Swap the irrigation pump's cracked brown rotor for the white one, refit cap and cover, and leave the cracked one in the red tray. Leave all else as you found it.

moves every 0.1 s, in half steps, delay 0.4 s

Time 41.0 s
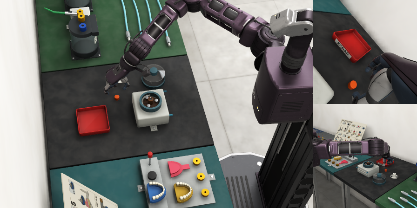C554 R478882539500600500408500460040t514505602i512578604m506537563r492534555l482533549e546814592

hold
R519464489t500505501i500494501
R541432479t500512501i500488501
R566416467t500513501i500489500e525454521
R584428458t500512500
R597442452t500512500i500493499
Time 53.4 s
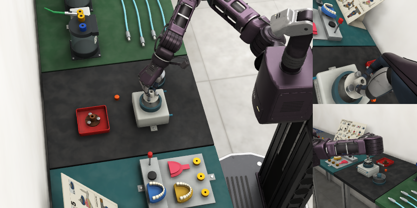C554 R509862523500600500427500431006t513525604i513550605m506538553r491535547l482535543e554806600

R501526497e496506497
R501524497
R501520497
hold
hold
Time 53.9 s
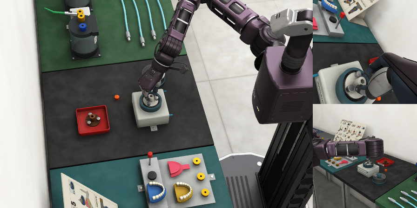C554 R509869523500600500427500432006t513525604i513550605m506538553r491535547l482535543e553810599

hold
Rt503514496i502488496r500501500
Rt501505499i501496499
R502496499t500499500i500501500r500499500
R502492499t500497500i500503500r500499500
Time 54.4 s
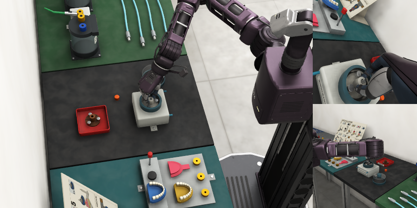C554 R509873523500600500427500432006t513525604i513550605m506538553r491535547l482535543e552811599

R501476497t500495500i500504500
R497458499t500493500i500508500m500498503r500500502l500500501
R475450512500506500500t500496500i500506500m500499506r500499505l500498504
R448456525500512500500t500499500m499499507l500499503
R422486537500520500500
